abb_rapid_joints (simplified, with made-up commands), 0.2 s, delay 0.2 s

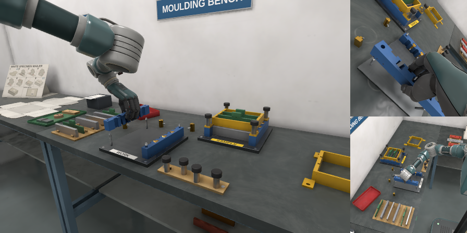R joints 63 26 -87 92 44 -111 141, 523 -114 99, -1 1 -100, 22 -97 -1, 17, tips 16 34 124, 20 69 125, 4 63 125, -13 62 122, -27 62 109. Torso joints 791. Base. Camera -46 -713 347, 79 53 -30, 54 -84 -3
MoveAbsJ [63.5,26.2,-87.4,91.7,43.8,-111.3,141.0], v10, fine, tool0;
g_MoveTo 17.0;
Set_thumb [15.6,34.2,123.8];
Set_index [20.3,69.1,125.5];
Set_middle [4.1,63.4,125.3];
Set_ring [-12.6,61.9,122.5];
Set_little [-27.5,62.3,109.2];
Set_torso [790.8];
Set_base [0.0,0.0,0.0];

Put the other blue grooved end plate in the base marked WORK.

MoveAbsJ [62.8,25.5,-86.8,89.3,44.5,-110.4,139.6], v50, fine, tool0;
g_MoveTo 2.3;
Set_thumb [17.0,69.8,105.6];
Set_index [20.3,45.1,117.6];
Set_middle [4.1,52.5,120.2];
Set_ring [-11.7,54.5,119.7];
Set_little [-27.4,62.2,109.2];
